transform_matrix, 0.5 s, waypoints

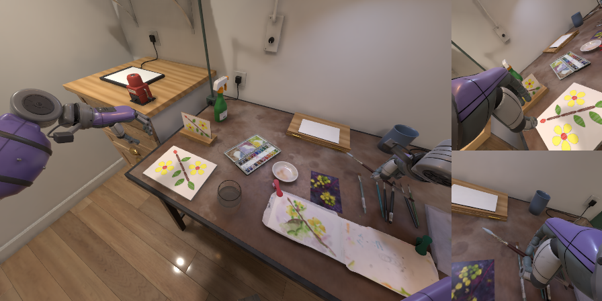R 313 -549 116, 18 5 -98, 34 -94 1, 0, tips 18 37 106, 19 54 107, 6 45 63, -10 43 56. L 619 131 190, 13 -25 -96, -45 85 -28, 32, tips 15 -23 124, 21 -70 126, 4 -70 125, -13 -71 122. Base. Camera 176 -22 522, 66 -19 -72, -28 -96 0
right matrix: 0.922 0.343 0.177 0.313 0.339 -0.939 0.054 -0.549 0.184 0.010 -0.983 0.116; gripper: 0.000; thumb: 0.018 0.037 0.106; index: 0.019 0.054 0.107; middle: 0.006 0.045 0.063; ring: -0.010 0.043 0.056
left matrix: -0.883 -0.452 0.131 0.619 -0.470 0.846 -0.250 0.131 0.002 -0.283 -0.959 0.190; gripper: 0.032; thumb: 0.015 -0.023 0.124; index: 0.021 -0.070 0.126; middle: 0.004 -0.070 0.125; ring: -0.013 -0.071 0.122
base: 0.000 0.000 0.000

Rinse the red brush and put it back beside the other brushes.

right matrix: 0.982 -0.034 0.183 0.305 -0.031 -0.999 -0.023 -0.571 0.184 0.017 -0.983 0.094; thumb: 0.018 0.048 0.100; index: 0.022 0.041 0.097
left matrix: -0.883 -0.452 0.131 0.619 -0.470 0.846 -0.250 0.131 0.002 -0.282 -0.959 0.189; thumb: 0.015 -0.024 0.124
